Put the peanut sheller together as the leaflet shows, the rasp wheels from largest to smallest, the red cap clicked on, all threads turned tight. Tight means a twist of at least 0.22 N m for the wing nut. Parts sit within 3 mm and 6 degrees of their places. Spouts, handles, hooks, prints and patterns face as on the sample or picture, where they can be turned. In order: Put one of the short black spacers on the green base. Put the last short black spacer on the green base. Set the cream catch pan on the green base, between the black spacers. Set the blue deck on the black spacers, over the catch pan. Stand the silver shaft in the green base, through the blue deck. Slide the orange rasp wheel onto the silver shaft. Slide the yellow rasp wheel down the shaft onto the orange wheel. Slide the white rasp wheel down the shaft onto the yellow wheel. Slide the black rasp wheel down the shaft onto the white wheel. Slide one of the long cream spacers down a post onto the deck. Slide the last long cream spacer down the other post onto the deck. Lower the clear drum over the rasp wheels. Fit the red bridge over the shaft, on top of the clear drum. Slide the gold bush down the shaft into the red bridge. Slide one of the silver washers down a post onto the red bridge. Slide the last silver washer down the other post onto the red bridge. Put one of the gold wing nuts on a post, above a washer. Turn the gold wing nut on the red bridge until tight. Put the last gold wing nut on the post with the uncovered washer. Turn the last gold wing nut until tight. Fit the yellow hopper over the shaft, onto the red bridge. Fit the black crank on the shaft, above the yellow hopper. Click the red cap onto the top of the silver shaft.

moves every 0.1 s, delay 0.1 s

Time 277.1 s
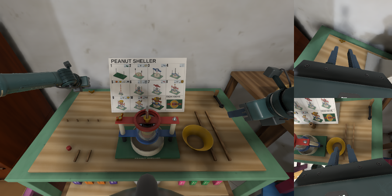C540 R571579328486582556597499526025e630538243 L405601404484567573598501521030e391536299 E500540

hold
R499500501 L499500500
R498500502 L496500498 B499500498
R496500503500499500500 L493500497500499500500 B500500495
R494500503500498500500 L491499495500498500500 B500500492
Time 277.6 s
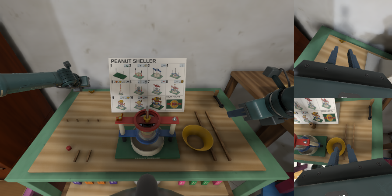C540 R570579328486582556597499526025e630537244 L404601403484567573598501521030e390536298 E500540

R493500505500498500500 L488500494500498500500 B500500490
R491500506500498500500 L484500492500498500500 B500500488
R489500506500497500500 L482499490500497500500 B500500486
R488500508500496500500 L480500489500496500500 B500499484
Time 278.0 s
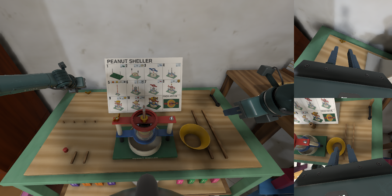C540 R567579330484582555596499529025e629536248 L398601400482567572597501524030e386536295 E500540

R486500509500496500500 L478500487500496500500 B500499482
R485500509500496500500 L476500485500496500500 B501500481
R483500509500496500500e495490518 L474500485500496500500 B501500479
R482500509500496500500 L473501484500496500500e487497485 B500499478
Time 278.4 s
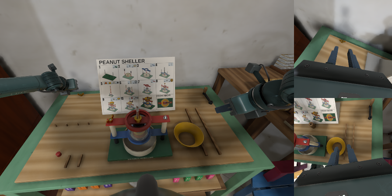C540 R561579334481582554594499535025e628533256 L388601394477566571595501530030e380536289 E500540

R483499509501496500500 L474500482500496501500 B500499477
R482500508500495501500 L474499481500495501500 B500500477
R481500509500495500500 L473501481500495500500 B500500477
R480500509500495500500 L472501480500495500500 B500499477
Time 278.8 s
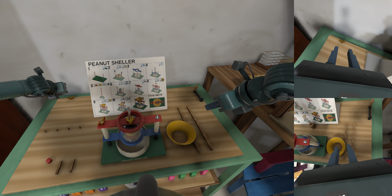C540 R553579338477582552591500541025e625530264 L376601387472566569593501536030e375535282 E500540

R481500508500496500500 L474500480500495500500 B500499477
R482500508500496500500 L476499480500496500500 B500500478
R482500507500496500500 L476500481499496500500 B501500479
R482500506500496500500 L477501481499496500500 B501500480
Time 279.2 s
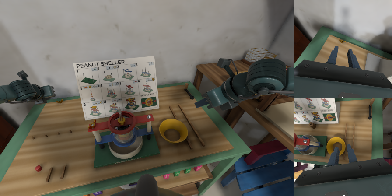C540 R544579342474582551588499547025e621528272 L365601378467566567590501543030e369536273 E500540

R484500506500496500500 L480500483500496500500 B500499480
R486500505500496500500 L482500483500496500500 B500499482
R487500504500497501500 L484500485500497500500 B500500484
R488500504500497501500 L485500488500498500500 B500500487
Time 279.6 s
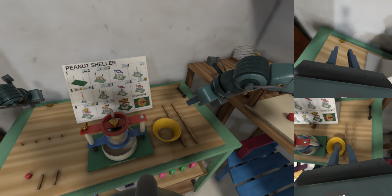C540 R538579344471582549585499552025e617527278 L357601370463567565588501548030e366537266 E500540

R490500503 L488500489500498500500 B500500489
R493500502501498500500 L491499490500498500500 B500500491
R494500502 L494499494 B500500493
R496500501 L495500496500499500500 B500500495
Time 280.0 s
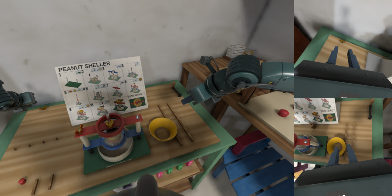C540 R534579346469582549584499555025e615527281 L352601365462567564586501550030e364537261 E500540

hold
R500500500
hold
hold
R507500502 L498505504500500500522
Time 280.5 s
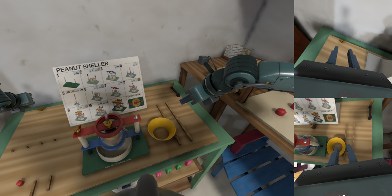C540 R533579346469582549584499555025e615527282 L351601365461567564586501551030e364538261 E500540

R515500505 L495512508
R525500509 L492521514
R530500511 L489528518
R526500510 L488531520
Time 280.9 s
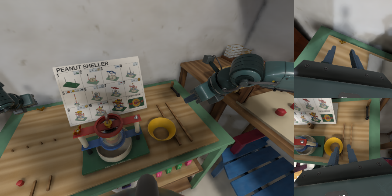C540 R541579348469582549584499555025e619529276 L348608369461567564586501551052e367540269 E500540

R517500507 L488530519
R508500503 L491523515
L494514509
L497506504
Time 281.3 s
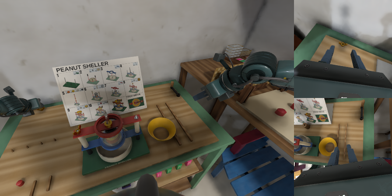C540 R547579351469582548583499555025e620530274 L344619377461567564586501551052e372545278 E500540

R500500500
hold
hold
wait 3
L498504504
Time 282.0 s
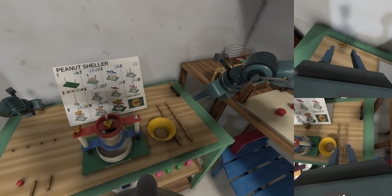C540 R547579351469582549584499555025e620530274 L344620377461567564586501551052e373545278 E500540

L495508508
L493513513500501499500
L491516515500502499500
L492515515
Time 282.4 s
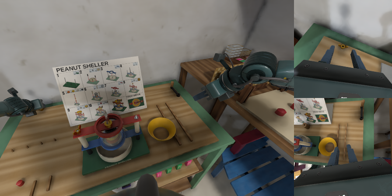C540 R547579351469582549584499555025e620530274 L341624381463567564587501550052e378549285 E500540

L493512513
L495510510
L496508507
hold
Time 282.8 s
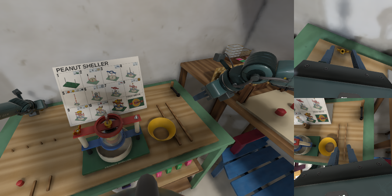C540 R547579351469582549584499555025e620530274 L338629386463567564587501549052e385557291 E500540

L499501501
hold
hold
L500501500500500500495
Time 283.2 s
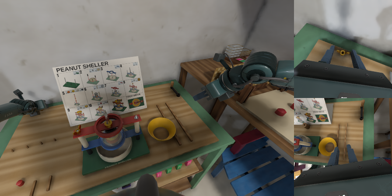C540 R547579351469582549584499555025e620530274 L338630387463567564587501549052e386558291 E500540

hold
L500500500500500500495
L500499500500500500495
L500500500500500500495
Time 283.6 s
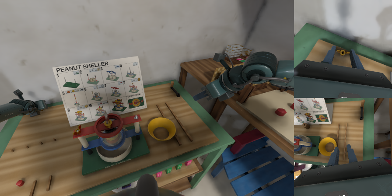C540 R547579351469582549584499555025e620530274 L338630387463567564587501549042e386558291 E500540

L500500500500500500495
L500500500500500500495
hold
L500500500500500500495
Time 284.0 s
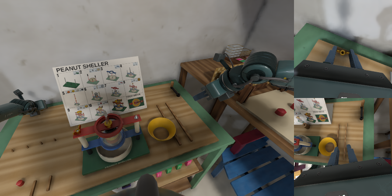C540 R547579351469582549584499555025e620530274 L338630387463567564587501549039e386558291 E500540

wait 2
L500492500
L501485500
L507480495
L516480490e478471482
